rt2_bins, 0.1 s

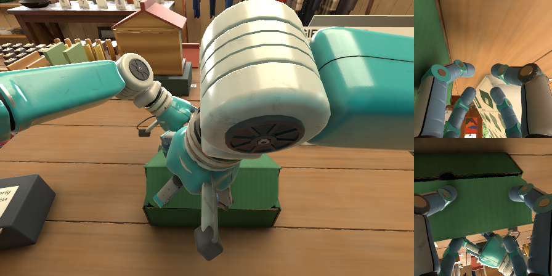R 350 26 145, 36 26 -90, 59 68 43, 80, tips 0 -47 123, 46 0 123, 0 47 123, -46 0 123. L 541 16 57, 10 -62 -78, 61 66 -44, 30, tips 0 22 123, 22 0 123, 0 -21 123, -22 0 123. Base. Head 0 42. Camera 160 0 395, 74 0 -67, 0 -100 0

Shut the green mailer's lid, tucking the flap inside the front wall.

0 132 128 123 128 123 128 95 128 128 128 128 128 128 128 128 128 128 128 128 128 128 128 128 128 128 195 128 128 128 128 128 128 128 128 128 128 128 128 128 128 128 128 128
